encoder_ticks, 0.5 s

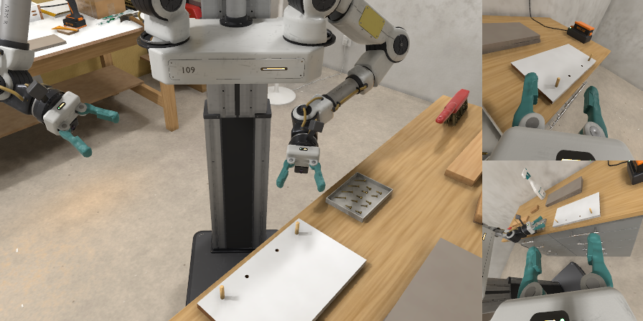R joints 47 42 6 113 -122 -76 -135, 397 -257 253, 31 87 -38, 85 -44 -31, 72. L joints 108 117 23 133 114 44 -81, 365 134 98, 95 -17 -25, -17 -98 0, 72. Torso joints 867. Camera 1029 -1 652, -80 1 -59, 1 100 -1
2586,2526,2119,3333,659,1184,510,72,3274,3377,2308,3566,3350,2543,1130,72,867

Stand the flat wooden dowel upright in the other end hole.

2586,2525,2119,3334,659,1185,509,72,3289,3332,2290,3623,3344,2558,1127,72,867
